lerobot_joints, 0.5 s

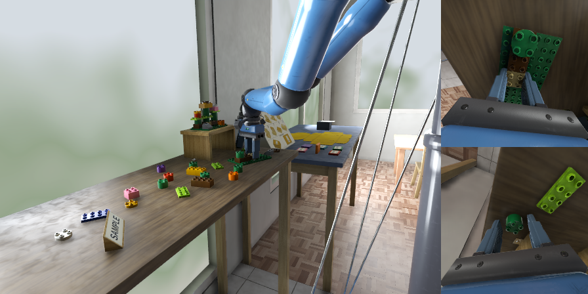R joints 9 39 42 11 -72 -52, 680 -268 931, 19 15 -97, -65 76 0, 50. L joints -37 27 65 0 -92 -67, 492 -97 936, 1 0 -100, 97 -24 1, 30. Torso joints 828. Base. Camera -88 787 1198, 63 -75 -21, -77 -64 -4
{"right_j1.pos": 8.8, "right_j2.pos": 39.0, "right_j3.pos": 42.1, "right_j4.pos": 11.0, "right_j5.pos": -71.9, "right_j6.pos": -51.7, "right_grip.pos": 53, "left_j1.pos": -37.2, "left_j2.pos": 27.0, "left_j3.pos": 64.9, "left_j4.pos": -0.2, "left_j5.pos": -91.6, "left_j6.pos": -66.9, "left_grip.pos": 32, "t1.pos": 828.1, "forward.pos": 0.0, "left.pos": 0.0, "turn_left.pos": 0.0}

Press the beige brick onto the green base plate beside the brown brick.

{"right_j1.pos": 8.8, "right_j2.pos": 39.1, "right_j3.pos": 42.0, "right_j4.pos": 11.0, "right_j5.pos": -71.9, "right_j6.pos": -51.7, "right_grip.pos": 12, "left_j1.pos": -37.2, "left_j2.pos": 27.1, "left_j3.pos": 64.8, "left_j4.pos": -0.2, "left_j5.pos": -91.6, "left_j6.pos": -66.6, "left_grip.pos": 54, "t1.pos": 828.2, "forward.pos": 0.1, "left.pos": 0.1, "turn_left.pos": 0.0}
